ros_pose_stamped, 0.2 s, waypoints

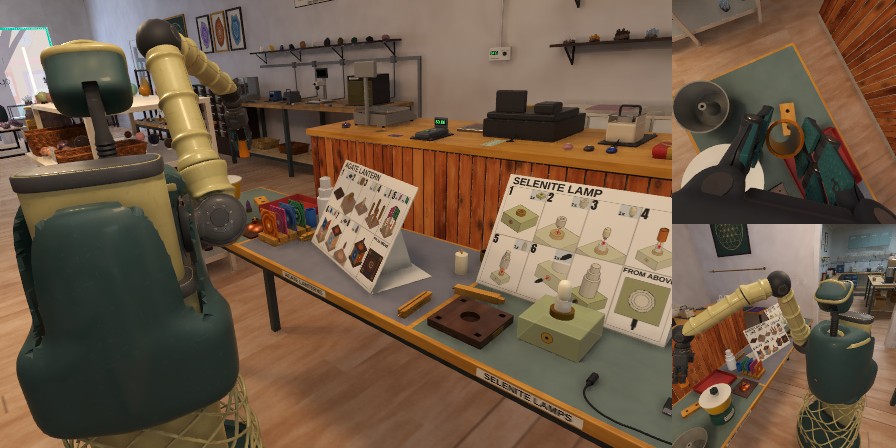R 811 -358 279, 35 -12 -93, -30 -95 0, 39. Base. Camera -1081 -229 593, 91 -24 -35, -28 -96 -7
pose: {position: {x: 0.8110, y: -0.3577, z: 0.2787}, orientation: {x: 0.970, y: -0.150, z: 0.187, w: 0.031}}
gripper: {position: 0.0388}
base: {forward: 0.0000, left: 0.0000, turn_left: 0.000}

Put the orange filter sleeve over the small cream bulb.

pose: {position: {x: 0.8109, y: -0.3594, z: 0.2792}, orientation: {x: 0.970, y: -0.150, z: 0.187, w: 0.031}}
gripper: {position: 0.0306}
base: {forward: 0.0000, left: 0.0000, turn_left: -0.001}
